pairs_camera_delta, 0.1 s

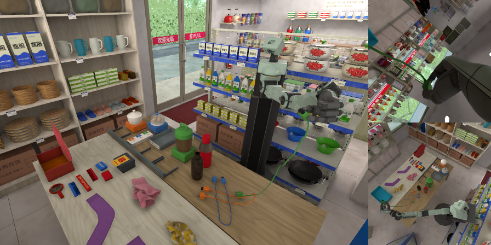R 435 -27 707, -96 14 -23, 27 45 -85, 10, tips 21 36 148, 21 76 150, 8 54 76, -14 52 68. Base. Camera 1043, -1 -87 -49

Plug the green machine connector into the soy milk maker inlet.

position x=-18 y=-13 z=-9 rotation rx=-1.4 ry=-2.2 rz=+0.2 grip=-10 thumb thumb_x=+3 thumb_y=+25 thumb_z=-8 index index_x=+3 index_y=-23 index_z=-8 middle middle_x=+0 middle_y=+0 middle_z=+0 ring ring_x=+0 ring_y=+0 ring_z=+0
